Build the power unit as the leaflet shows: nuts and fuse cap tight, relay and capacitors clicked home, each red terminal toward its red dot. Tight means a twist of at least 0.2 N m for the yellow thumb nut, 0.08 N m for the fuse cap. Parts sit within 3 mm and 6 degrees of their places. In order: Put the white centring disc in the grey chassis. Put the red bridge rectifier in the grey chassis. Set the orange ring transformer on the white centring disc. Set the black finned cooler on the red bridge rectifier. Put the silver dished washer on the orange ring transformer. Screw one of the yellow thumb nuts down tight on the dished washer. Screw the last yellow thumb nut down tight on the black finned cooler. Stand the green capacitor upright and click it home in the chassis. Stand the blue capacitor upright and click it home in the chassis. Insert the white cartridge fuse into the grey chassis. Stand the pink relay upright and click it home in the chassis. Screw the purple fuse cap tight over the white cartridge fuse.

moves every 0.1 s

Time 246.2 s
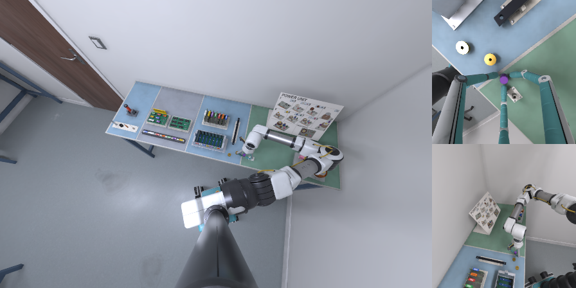C569 R555762325500600500599500514030t500479699i519511699m482510700e633664291

Rt500505500i496498500
Rt500505500i496498500m505497500
Rt500505500i496498500m505497500
Rt500505500i496498500m505497500
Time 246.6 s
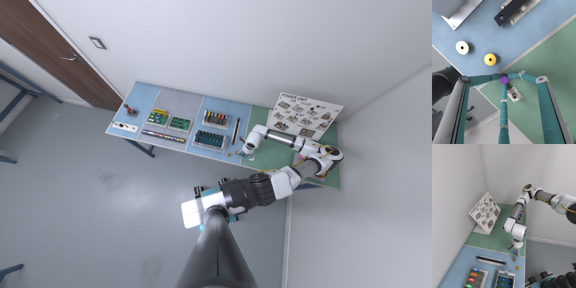C569 R555762325500600500599500514018t500486700i514508700m488507700e633664291

Rt500501500i499500500m501500500
Rt500504499i494497498m506497498
Rt500508497i489493496m511493495
Rt500510496i487492495m513492494
Rm512493495
